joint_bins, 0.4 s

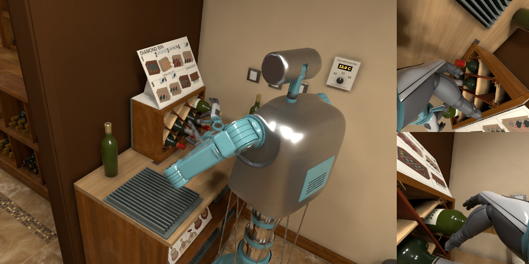R joints 42 6 -61 66 -64 -82 132, 633 -133 248, 92 -16 -35, 17 -65 74, 96, tips 15 -11 123, 21 104 124, 4 105 125. L joints 36 32 -72 124 -19 -81 -98, 477 111 250, 98 1 18, -18 14 97, 96, tips 15 11 123, 21 -104 124, 4 -105 125. Torso joints 427. Base. Camera -536 944 1053, 64 -56 -52, -61 -78 10

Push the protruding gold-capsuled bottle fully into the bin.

87 189 115 224 124 134 99 255 128 128 128 128 128 128 128 128 128 128 128 128 128 128 128 128 255 128 128 128 128 128 128 128 128 128 128 128 128 128
